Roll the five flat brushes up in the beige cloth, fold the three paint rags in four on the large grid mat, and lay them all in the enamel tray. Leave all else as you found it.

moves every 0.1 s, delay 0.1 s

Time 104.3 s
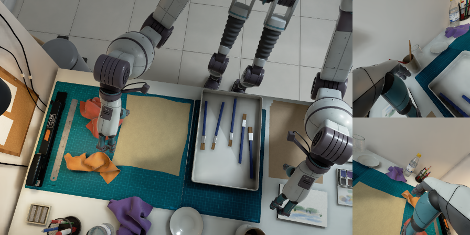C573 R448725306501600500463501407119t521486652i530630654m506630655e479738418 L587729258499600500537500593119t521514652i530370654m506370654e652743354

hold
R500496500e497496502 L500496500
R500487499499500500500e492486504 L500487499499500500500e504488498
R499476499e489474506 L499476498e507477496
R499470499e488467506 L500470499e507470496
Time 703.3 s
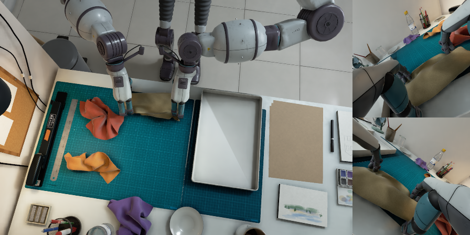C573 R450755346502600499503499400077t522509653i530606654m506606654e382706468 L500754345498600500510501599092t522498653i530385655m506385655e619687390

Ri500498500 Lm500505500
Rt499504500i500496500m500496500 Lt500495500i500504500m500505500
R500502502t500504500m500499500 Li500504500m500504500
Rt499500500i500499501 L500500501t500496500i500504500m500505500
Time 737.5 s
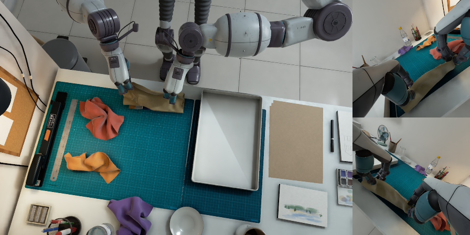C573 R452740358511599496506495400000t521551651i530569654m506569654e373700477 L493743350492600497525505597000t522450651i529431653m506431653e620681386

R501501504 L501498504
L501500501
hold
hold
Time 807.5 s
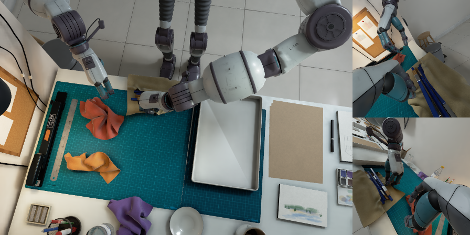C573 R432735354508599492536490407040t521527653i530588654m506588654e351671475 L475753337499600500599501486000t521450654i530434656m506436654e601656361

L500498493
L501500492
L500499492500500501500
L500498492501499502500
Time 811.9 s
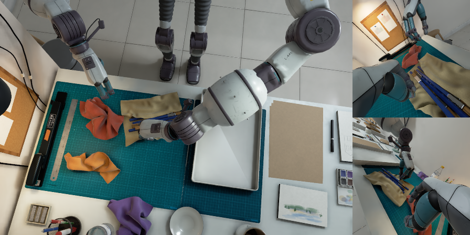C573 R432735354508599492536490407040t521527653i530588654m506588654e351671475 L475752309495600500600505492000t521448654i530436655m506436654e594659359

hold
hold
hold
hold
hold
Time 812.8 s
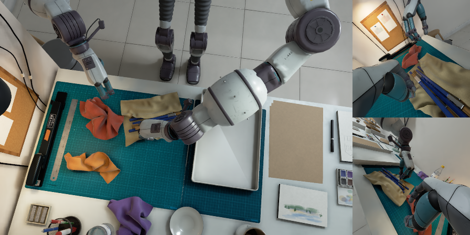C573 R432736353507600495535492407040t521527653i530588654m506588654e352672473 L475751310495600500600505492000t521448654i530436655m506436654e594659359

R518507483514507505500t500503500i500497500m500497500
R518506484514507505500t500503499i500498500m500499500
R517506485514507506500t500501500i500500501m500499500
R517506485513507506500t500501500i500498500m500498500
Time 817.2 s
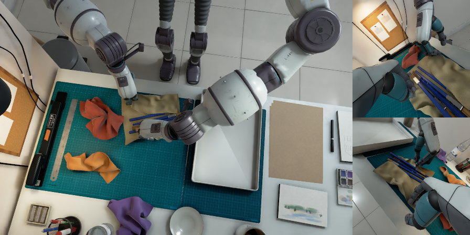C573 R453753358496595531516531406030t521532653i530583654m506583654e372694451 L475752309495600500600505492000t521448654i530436655m506436654e594659359

hold
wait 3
R501500500500501500500 L500500496500501500500
R502500499500502500500 L500500492500502500500
R503500499 L499500490500502500500
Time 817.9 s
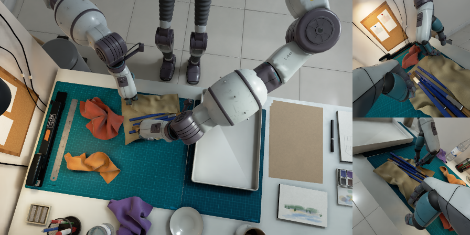C573 R453753358497595531515531406030t521532653i530583654m506583654e373694451 L475752309495600500600505492000t521448654i530436655m506436654e593660359

R503500499500502500500 L499500490500502500500
R503500499 L499501490500502500500
R503500499500502500500 L500501490500502500500
R504500499500502500500 L500500490
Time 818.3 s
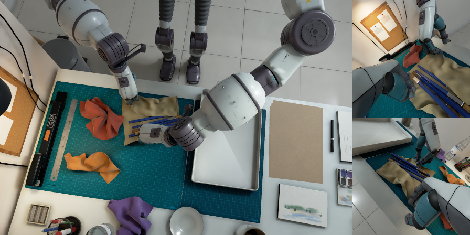C573 R454753358497595531513531406030t521532653i530583654m506583654e374695451 L475752305495600500599505489000t521448654i530436655m506436654e590661359

R504500499500502500500 L499500490500502500500
R503501500500502500500 L500501490
R503501499500502500500 L500501490500502499500
R503500497500502500500 L499500490
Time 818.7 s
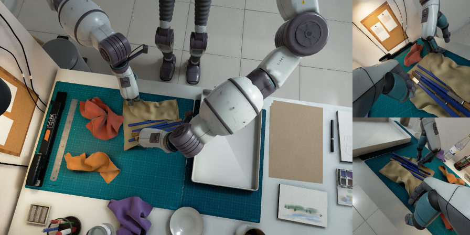C573 R456753357498595531510531405030t521532653i530583654m506583654e375696450 L475752301494600501599506486000t521448654i530436655m506436654e586662359

R504500495500502500500 L498500490500501500500
R504500495500502500500 L499501490500501500500
R504500495 L500500490
R504499494500502500500 L499499490499501500500e491497497
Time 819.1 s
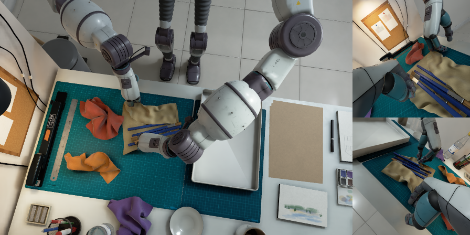C573 R457753356499595531507531405030t521532653i530583654m506583654e377698449 L475752297495600501599505484000t521448654i530436655m506436654e582663358

R504500494500502500500 L499500490499501500500e490497497
R504500494500502500500 L499500489
R503501495500502500500 L500501490500501500500
R504500495 L499500490
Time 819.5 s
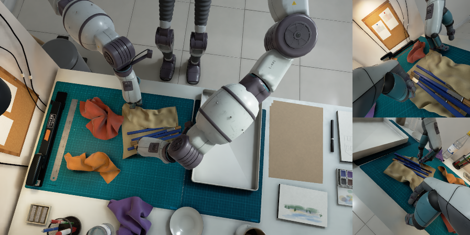C573 R459753354500595531505531405030t521532653i530583654m506583654e379699447 L474752292495600501598505483000t521448654i530436655m506436654e578662357

R504499495499502500500 L499500490500501500500
hold
L500500498
R500501500
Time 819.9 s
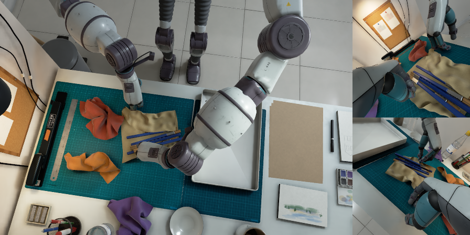C573 R460753352501595531502531405030t521532653i530583654m506583654e381700445 L474752289495600501598506482000t521448654i530436655m506436654e574663357

hold
hold
hold
hold
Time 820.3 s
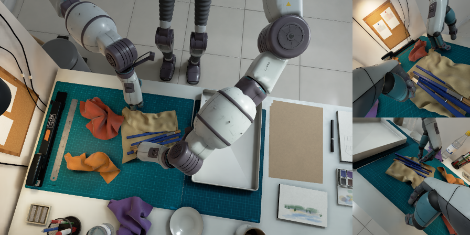C573 R460753352501595531502530405030t521532653i530583654m506583654e381700445 L474752289495600501598505482000t521448654i530436655m506436654e574663357

hold
hold
hold
hold
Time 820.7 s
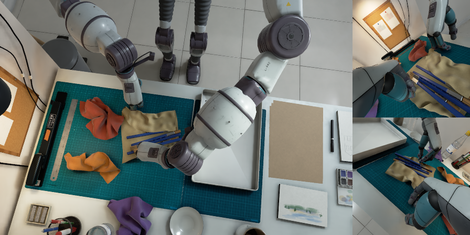C573 R460753352501595530502530405030t521532653i530583654m506583654e381700445 L474752289495600501598505482000t521448654i530436655m506436654e574663357

R499496499500498500500
R498492498500496500500 L501500499500499501500t501491497i499506498m500503499
R497489497500495500500 Lt501499499i500499499m500498500
R498490498501495500500 L502500499500499501500t501501499m500499500
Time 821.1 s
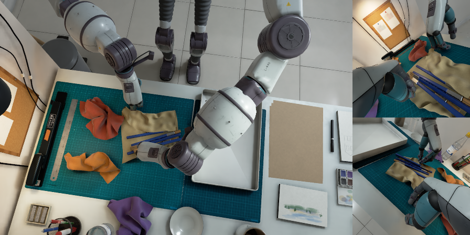C573 R460751351500595530505530405030t521532653i530583654m506583654e380699445 L474752289494600501598506482000t521448654i530436655m506436654e574663357

R498490498501495500500 L501499499500499501500t501504500i500493501m500496500
R498489497500495500500 L501499499501498502500t501502500i500499500m500498500
R498489497500495500500 L501500500t501505500i500497500m500495500
R498490497500496500500 L502499500500498502500t500506500i500496499m500494500
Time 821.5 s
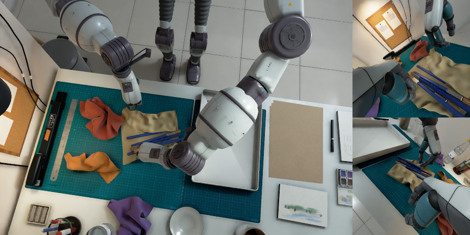C573 R459747350498595531512531406030t521532653i530583654m506583654e379697443 L474751288492600501598508484000t521451653i530431655m506433654e575663357

R497492494 L506494502500495505500t500509500i500491500m500491500
R497493490500499500500e498494492 L511489506501492509500t500510500i500489500m500490500
R497494488e499495490 L514486508501491511500t500511500i500489500m500489500
R498494488 L514486508500491511500t500501500i500501500m500501500
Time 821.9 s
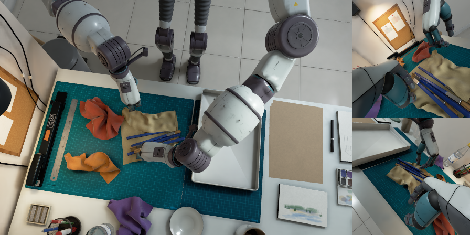C573 R458744348497595531515531406030t521532653i530583654m506583654e378695440 L476750289488599501599512489012t521458653i530426655m506425654e583665359

R498496489 L514495511500491511500t500501500i500501500m500501500
R496497488 L513502513500491511500t500501500i500499500m500499500e535515520
R496499488 L514507514500492510500t500504500i500495500m500495500
R497499489 L513507513500492510500
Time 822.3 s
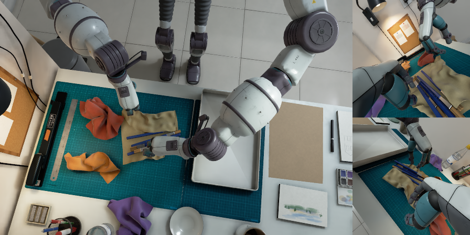C573 R457742343496595531516531406030t521532653i530583654m506583654e378694437 L481746294471596498596529504022t521464653i530421655m506421654e599669366

R498499490 L509508508
R499500493 L504509503500498503500
R499500494 L500508499
R498501494 L500510500
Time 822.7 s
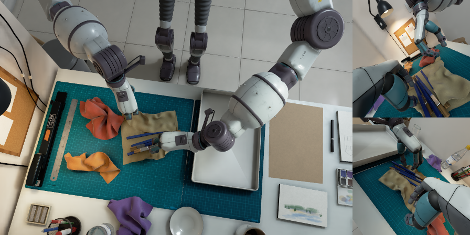C573 R456741339496595531516531406030t521532653i530583654m506583654e379693434 L485749297463593496592537510029t521467653i530417655m506417654e606675373

R499500495 L502506498
R500499496 L504502495
R501500496 L505501493
R501500496 L504501493
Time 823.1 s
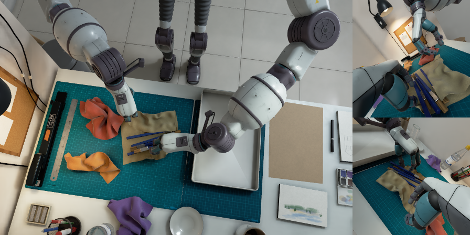C573 R455742337496595531516531406030t521532653i530583654m506583654e380693433 L486751296463593496592538510029t521467653i530417655m506417654e605677373

R500500496 L503501493
R500500495 L504501492t500501500
R500501495 L505501491
R500501495 L506501491
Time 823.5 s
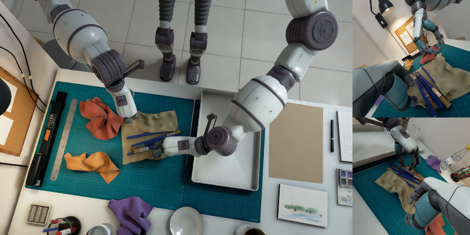C573 R455742335496595531516531406030t521532653i530583654m506583654e381693432 L487752293463593496592538510029t522466653i530417655m506417654e604677373

R500500496 L506501491t499502500
R500500496 L506501491
R500501495 L506501490e496497497
R500501495 L506501491t498503501
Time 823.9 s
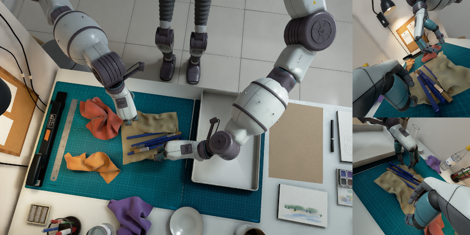C573 R456742333496595531516531406030t521532653i530583654m506583654e382693431 L490752289463593496592538511028t522466653i530417655m506417654e603677373

R500501495 L505501490
R500501496 L505501491t498503501
R500501496 L503493494t497505501
R500501496 L502485497
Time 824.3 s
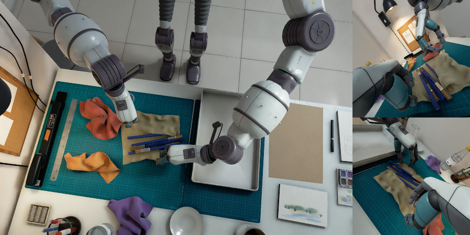C573 R456742332496595531516531406030t521532653i530583654m506583654e383693430 L491752286463593496592538511028t523465653i530417655m506417654e601676371

R501501496 L500479499t499502500
R501501497 L500480501t501499499
L500488501t501498499
hold
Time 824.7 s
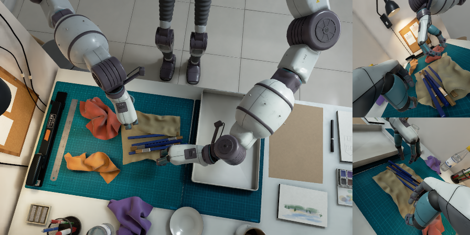C573 R456743330496595531516531406030t521532653i530583654m506583654e383693429 L492746285463593496592537510032t520469654i530417655m506417654e604673371

hold
hold
hold
R500500499 L499498505501495496500e510486496
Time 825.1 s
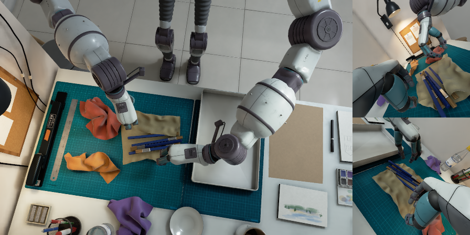C573 R456743330496595531516531406030t521532653i530583654m506583654e383693429 L492744285463593496592537510030t521468653i530417655m506417654e604673371

R500500498500499500500 L498496510503490492500
R500500497500498500500 L498494513503487491500
R500501498500497500500 L498496514503487491500
R500501498 L497497514503487491500
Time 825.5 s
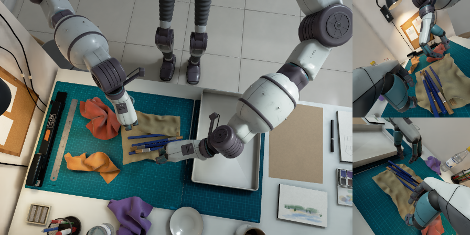C573 R456743329496595531516531406030t521532653i530583654m506583654e384693428 L492743287470595495593530520030t521468653i530417655m506417654e610664368

R499500497500498500500 L497495512503487491500
R499500497 L498496513504488492500
R500501498500498500500 L498496512504488492500e498473489
R501501498 L498497512504488491500e497486494
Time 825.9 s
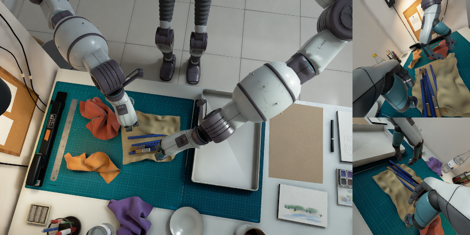C573 R455743328495595531520531407030t521532653i530583654m506583654e384693427 L492742293485599495590516540030t521468653i530417655m506417654e611647362

R500501498500498500500 L498497512503487491500e496494497
R500500497 L498496512504487492500e496497498
R500502498 L498501513506487493500
R501504499 L499506514507487493500
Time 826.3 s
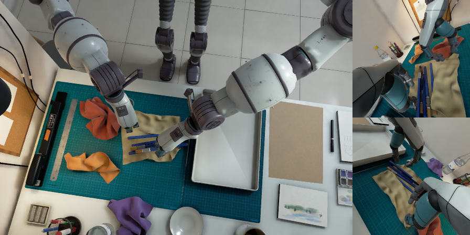C573 R456743327494595530522531407030t521532653i530583654m506583654e384692426 L492740298497600499583503556030t521468653i530417655m506417654e610643360

R500502497 L498503513507488493500
R500502498 L499503514507488493500
R500503499 L499505515508488493500
R500503498 L499505515508487493500
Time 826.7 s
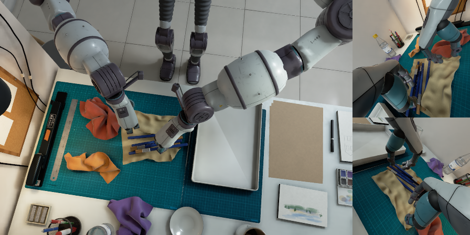C573 R456744326494595531522531408030t521532653i530583654m506583654e385693426 L492742305506599509571489570030t521468653i530417655m506417654e607645359

R500503498 L499504514507487494500
R500503498 L500505514507488493500e488498495
R500503498 L500505513507488493500e487498494
R500504499 L499505509505492495500e489500496
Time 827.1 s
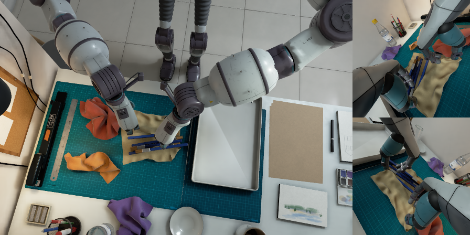C573 R456746326494595531522531408030t521532653i530583654m506583654e385693426 L492744311512597522555475579030t521468653i530417655m506417654e603645358

R500508501 L500508506503497498500e495503499
R501509502 L501507503
R501511502 L501508502
R500511501 L500509502
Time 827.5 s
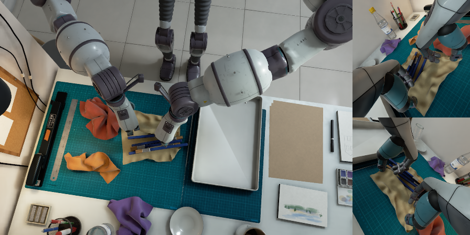C573 R456748326494595531522531408030t521532653i530583654m506583654e386694426 L492747314514595528548469582030t521468653i530417655m506417654e600646357

R500510501 L500508503
R500507503 L500506505
R501503506 L501505507
L501503506
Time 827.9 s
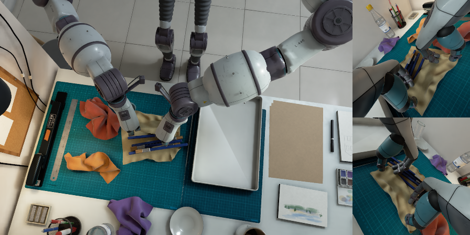C573 R456752326494595531522531408030t521532653i530583654m506583654e386695427 L492750316514595528549469582030t521468653i530417655m506417654e600648357

R500500502 L501501503
hold
R500501500
hold
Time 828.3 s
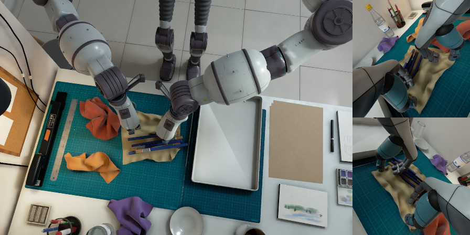C573 R456752328494595530522531407030t521532653i530583654m506583654e386695428 L493751317514595527549469582030t521468653i530417655m506417654e601648358

hold
hold
R500501503 L501501504
R500501506 L501503508
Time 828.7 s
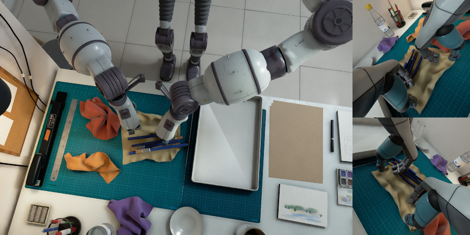C573 R456752328494595531522531408030t521532653i530583654m506583654e386695428 L493751317514595528549469582030t521468653i530417655m506417654e601648358

R501501508 L502503511
R501500509 L502502512
R501500509 L503502513
R500500509 L503501512
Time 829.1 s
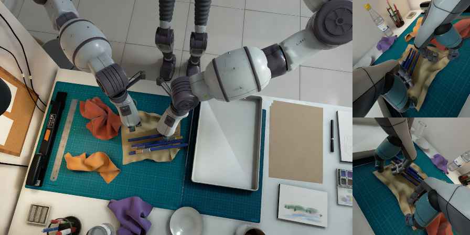C573 R457753331494595530522531407030t521532653i530583654m506583654e385696430 L493751321514595527549469582030t521468653i530417655m506417654e603649359

R501500509 L502500513e504498501
R501501510 L502500513
R501501510 L502500514
R501500510 L502501513
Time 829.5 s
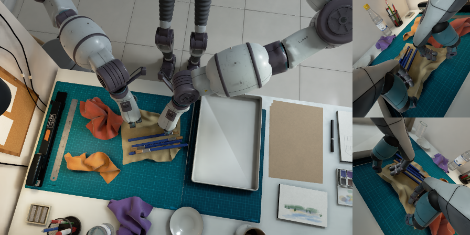C573 R457753335494595530522531407030t521532653i530583654m506583654e383696433 L494752327514595527549469582030t521468653i530417655m506417654e605649359

R501500510 L502500514
R501500511 L503500513
R501501511e494498506 L503500514
R501500510 L502500514
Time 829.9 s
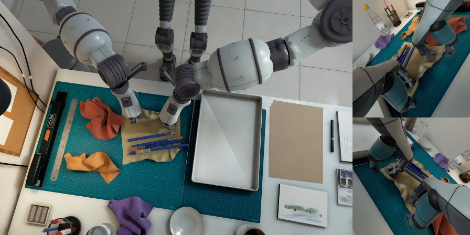C573 R457753339494595530522531407030t521532653i530583654m506583654e382696436 L496752333514595527549469582030t521468653i530417655m506417654e607650361

R501500510 L502500514
R502500510 L502500514e504499501
R501501510 L503500514e504499501
R501501510 L502500514e504500502
